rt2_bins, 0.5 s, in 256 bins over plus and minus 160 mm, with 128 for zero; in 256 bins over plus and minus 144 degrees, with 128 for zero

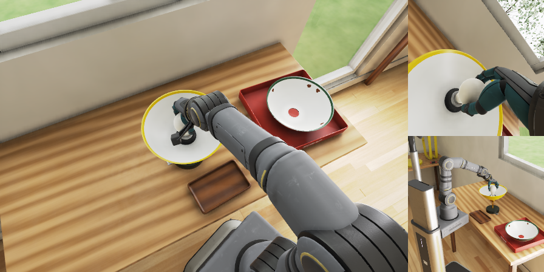R 455 -113 210, 0 0 -100, 96 -29 0, 52, tips 12 8 104, 20 73 105, 6 72 105. Base. Camera 180 107 797, 32 -34 -88, -71 -70 1

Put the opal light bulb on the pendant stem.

0 128 127 128 128 128 87 139 128 128 128 128 128 128 128 128 128 128 128 128
